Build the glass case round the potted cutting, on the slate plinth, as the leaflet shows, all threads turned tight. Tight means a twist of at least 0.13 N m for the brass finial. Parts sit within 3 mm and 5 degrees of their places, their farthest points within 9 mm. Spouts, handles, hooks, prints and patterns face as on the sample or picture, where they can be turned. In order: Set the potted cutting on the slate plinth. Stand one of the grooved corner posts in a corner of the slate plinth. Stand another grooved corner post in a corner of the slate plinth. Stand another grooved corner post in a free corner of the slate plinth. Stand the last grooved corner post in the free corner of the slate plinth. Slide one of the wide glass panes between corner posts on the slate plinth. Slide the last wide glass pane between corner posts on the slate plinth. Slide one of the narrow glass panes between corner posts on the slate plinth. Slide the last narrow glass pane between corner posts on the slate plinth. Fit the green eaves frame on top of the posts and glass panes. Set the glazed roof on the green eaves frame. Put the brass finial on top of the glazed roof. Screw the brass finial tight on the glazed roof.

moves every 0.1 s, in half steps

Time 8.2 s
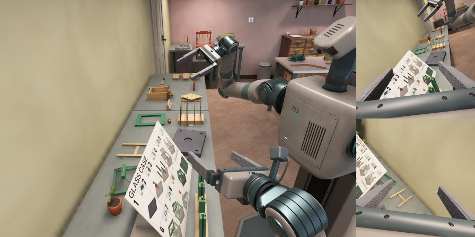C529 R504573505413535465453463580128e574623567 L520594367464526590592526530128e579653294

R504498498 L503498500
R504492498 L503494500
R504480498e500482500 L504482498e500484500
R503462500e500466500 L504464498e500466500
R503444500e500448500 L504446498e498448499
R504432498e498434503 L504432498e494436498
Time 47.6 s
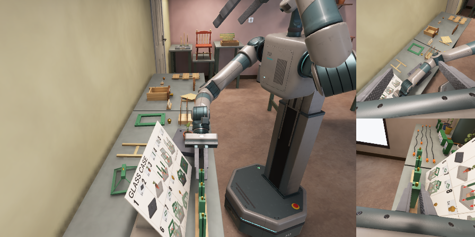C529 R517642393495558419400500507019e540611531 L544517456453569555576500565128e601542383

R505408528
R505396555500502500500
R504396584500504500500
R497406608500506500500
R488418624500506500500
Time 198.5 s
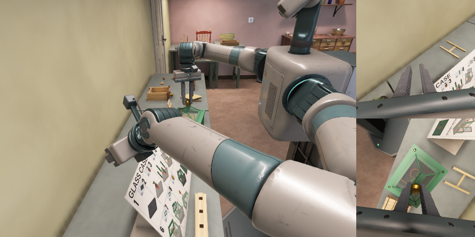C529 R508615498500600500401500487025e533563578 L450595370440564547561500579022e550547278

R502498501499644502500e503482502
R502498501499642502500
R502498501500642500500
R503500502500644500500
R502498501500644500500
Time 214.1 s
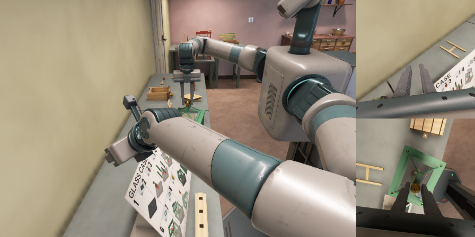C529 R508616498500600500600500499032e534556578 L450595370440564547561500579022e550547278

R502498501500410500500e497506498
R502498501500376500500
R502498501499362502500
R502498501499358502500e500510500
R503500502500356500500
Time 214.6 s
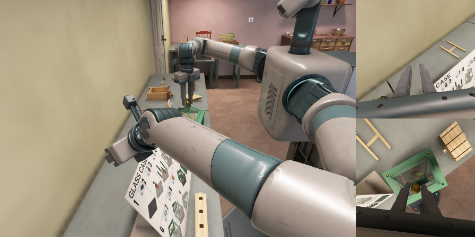C529 R508616498500600500572500569032e534558578 L450595370440564547561500579022e550547278

R503500502502356501500
R503500500500356500500e497510498
R503498500500358500500
R502498501500358500500
R502498501500356500500
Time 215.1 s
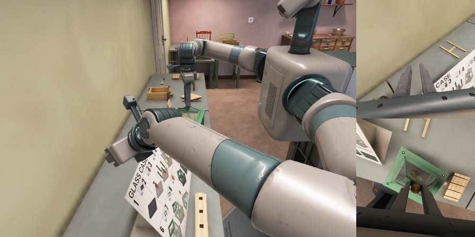C529 R508616498500600500480499598032e533560578 L450595370440564547561500579022e550547278

R502498501500356500500e498510499
R502498501500356500500
R502498501500356500500
R503500500500356500500
R503500500500356500500e498510499
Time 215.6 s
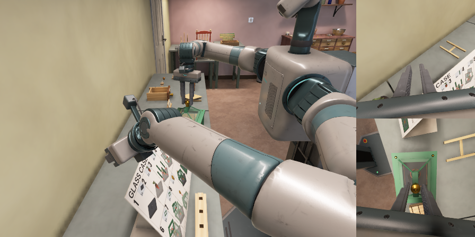C529 R508616498500600500406500534032e533562578 L450595370440564547561500579022e550547278

R503500500500356500500
R502498501500356500500
R502498501500356500500
R502498501500356500500e497508498
R503500500500358500500
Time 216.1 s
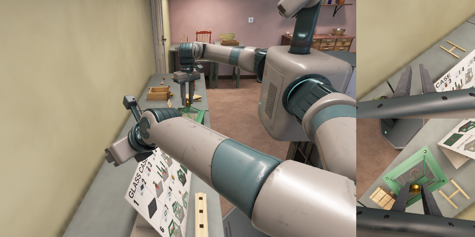C529 R508616498500600500415500447032e533564578 L450595370440564547561500579022e550547278

R504498501500358500500
R504498501500356500500
R503498502500356500500e498508499
R502500501500356500500
R502498501500364500500
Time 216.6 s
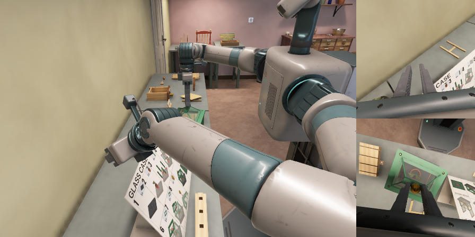C529 R508616498500600500500500400032e533566577 L450595370440564547561500579022e550547278

R502500501500402500500
R502498501502444501500
hold
R502498501500496500491
R502498501500500500500
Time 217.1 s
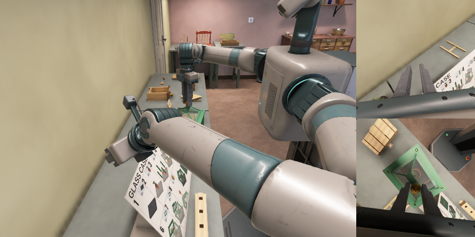C529 R508616498500600500552500414032e532567577 L450595370440564547561500579022e550547278

hold
hold
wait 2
R504500501500546500497
R503500500500590500500
R503500500500628500497e502492504
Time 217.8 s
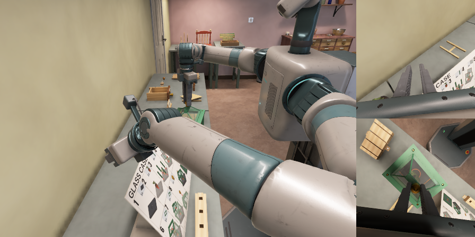C529 R508616498500600500534500406025e532567577 L450595370440564547561500579022e550547278

R503500500500638500500
R502500501500642500500
R502502501500644500500e504492505
R502502501499644502500
R502502501499644502500
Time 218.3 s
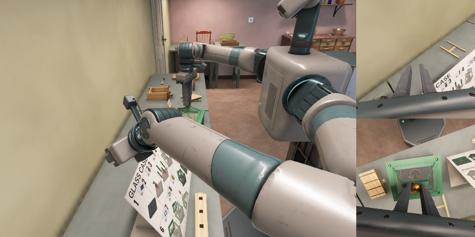C529 R508616498500600500449500414025e533565577 L450595370440564547561500579022e550547278

R502502501500644500500e500490503
R502502501500644500500
R502502501500644500500
R502502501500642500500
R502504501500642500500e500494500
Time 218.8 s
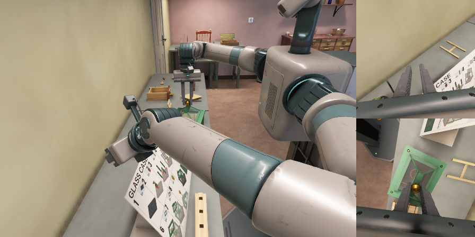C529 R508616498500600500400500498025e533563578 L450595370440564547561500579022e550547278

R502504501500642500500
R502504501500644500500
R502504501500644500500e502488501
R502504501500644500500
R502504501500644500500
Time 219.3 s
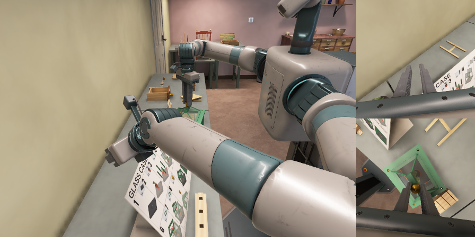C529 R508616498500600500445500584025e533560578 L450595370440564547561500579022e550547278

R502506501500644500500
R502506501500644500500
R502506501500644500500
R502506501500642500500e500490500
R503506502500642500500
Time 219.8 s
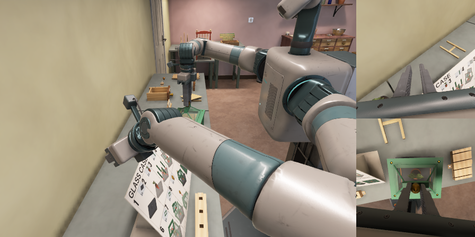C529 R508616498500600500551500586025e534559578 L450595370440564547561500579022e550547278

R503506502500642500500
R503506502500644500500
R503508502500636500500
R503508502500600500500
hold
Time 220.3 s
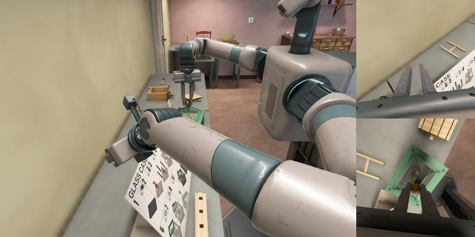C529 R508616498500600500600500509026e534557578 L450595370440564547561500579022e550547278

hold
hold
hold
hold
R503504502500500500521
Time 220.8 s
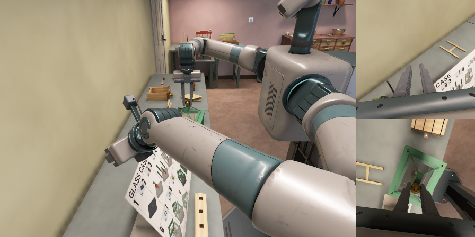C529 R508616498500600500600500500025e534557578 L450595370440564547561500579022e550547278

hold
hold
hold
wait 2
R503498500500490500486
R502496501500478500500e498492496
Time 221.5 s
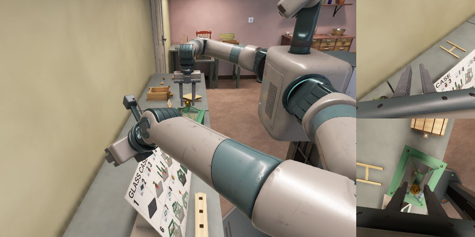C529 R508617498500600500600500501037e534558578 L450595370440564547561500579022e550547278

R502496501500468500500
R502496501500466500500
R503496500500464500500
R503496500500464500500
R502496501500464500500
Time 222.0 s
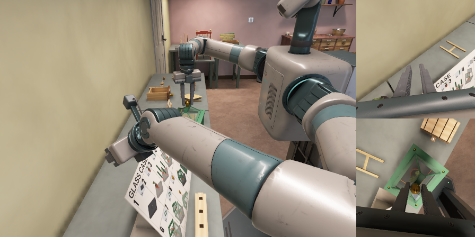C529 R508616498500600500598500522032e534557578 L450595370440564547561500579022e550547278

R502496501500466500500
R502496501500466500500
R503496500500468500500
R503498500500476500500
hold
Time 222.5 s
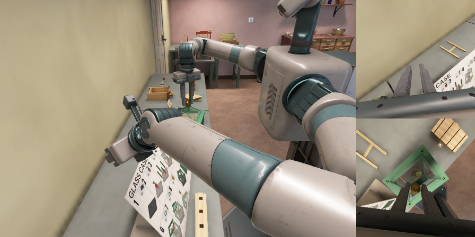C529 R508616498500600500589500546032e534557578 L450595370440564547561500579022e550547278

hold
R502498501500498500491
hold
hold
hold
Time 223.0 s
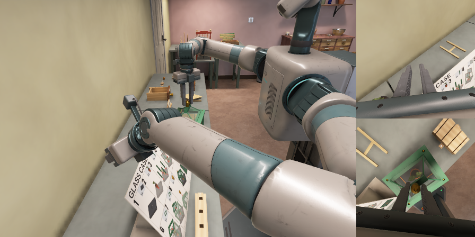C529 R508616498500600501588500548025e533558578 L450595370440564547561500579022e550547278

hold
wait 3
R502500501500512500497
R502500501500522500500
R504502501500532500500
R504502501499536502500
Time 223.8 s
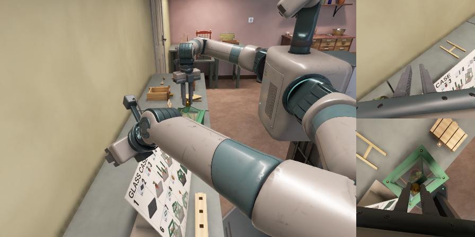C529 R508616498500600501591499542025e533558578 L450595370440564547561500579022e550547278

R503502500499536502500
R503504502500536500500
R503504502500536500500
R503504502500538500500
R503506502500538500500
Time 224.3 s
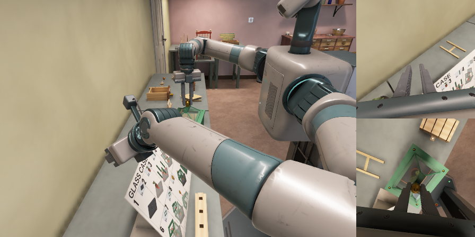C529 R508616498500600500599500516025e534557578 L450595370440564547561500579022e550547278

R503506502500536500500e500494497
R503506502500526500500
hold
R503504502
hold
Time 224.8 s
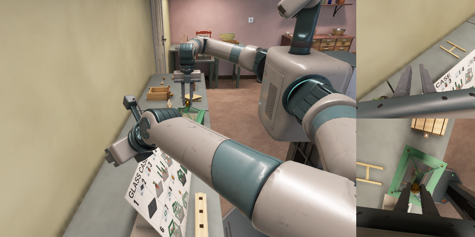C529 R508616498499600500600501500025e534556578 L450595370440564547561500579022e550547278

hold
R503504502501500498521
hold
hold
hold
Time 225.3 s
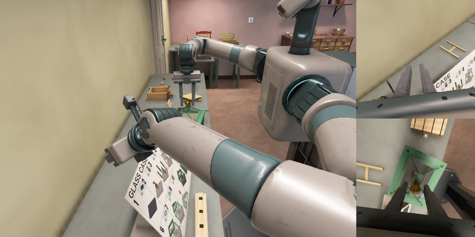C529 R508617498500600501600500500046e534557578 L450595370440564547561500579022e550547278

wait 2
R502498501499490502486
R502496501499478502500
R502496501500468500500
R502496501500466500500
R502496501500464500500
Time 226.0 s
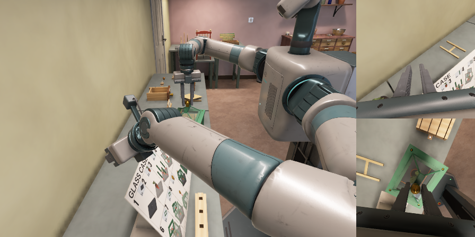C529 R508617498500600500599500514032e534557578 L450595370440564547561500579022e550547278

R502496501500464500500
R502496501500464500500
R502496501500466500500
R503496500500466500500
R503496500500468500500
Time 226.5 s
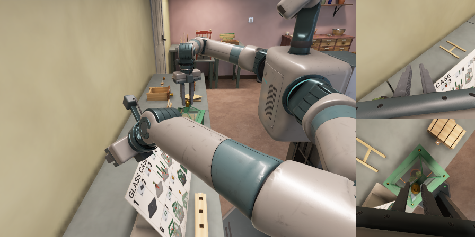C529 R508616498500600500592500538032e534558578 L450595370440564547561500579022e550547278

R504496501500476500500
hold
hold
R502500501500498500491
hold
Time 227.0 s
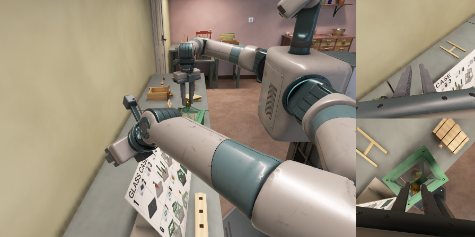C529 R508616498500600500588500548025e534558578 L450595370440564547561500579022e550547278

hold
hold
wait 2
R502500501500512500497
R502502501500524500500
R502502501500532500500
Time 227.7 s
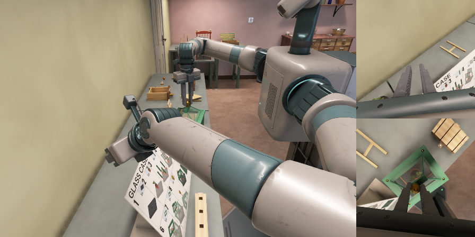C529 R508616498500600501589500546025e534558578 L450595370440564547561500579022e550547278

R503502500500536500500
R503504500499536502500
R503504500499536502500
R502504501500536500500
R502506501500538500500e500494500
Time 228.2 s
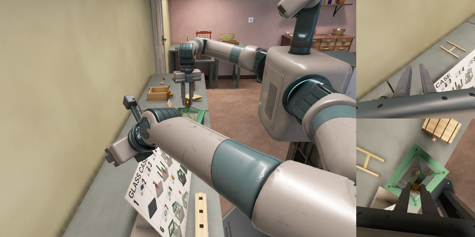C529 R508616498500600500597500524025e534558578 L450595370440564547561500579022e550547278

R503506502500538500500
R503506502500536500500
R503504502500526500500
R503504502
hold
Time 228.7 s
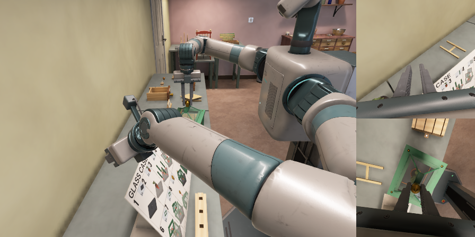C529 R508616498500600500600500501025e534556578 L450595370440564547561500579022e550547278

hold
hold
R503504502500502500521
hold
hold
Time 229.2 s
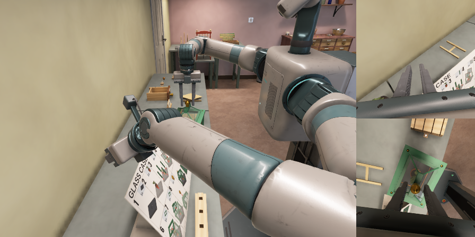C529 R508617498500600500600500500046e534557578 L450595370440564547561500579022e550547278

R502498501500500500500
hold
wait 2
R502498501500492500486
R502496501500484500500
R502496501500476500500
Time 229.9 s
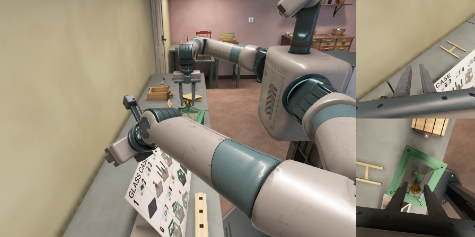C529 R508617498500600500600500502046e534557578 L450595370440564547561500579022e550547278

R503496500500474500500
R503496500500474500500
R503496500500476500500
R503496502500476500500
R503496502500476500500
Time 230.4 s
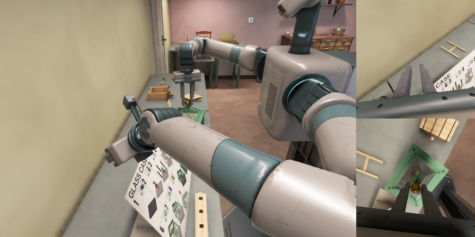C529 R508616498500600500598500521032e534557578 L450595370440564547561500579022e550547278

R502496501500474500500
R502496501499476502500
R503498500499482502500
hold
hold
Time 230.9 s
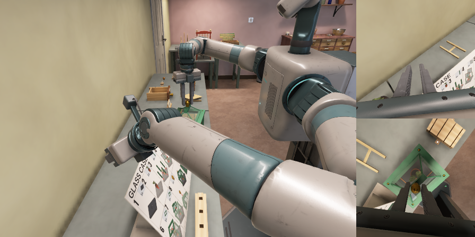C529 R508616498500600500594500535032e534557578 L450595370440564547561500579022e550547278

R502498501500500500491
hold
hold
hold
R502500501500508500495
R502500501500514500500
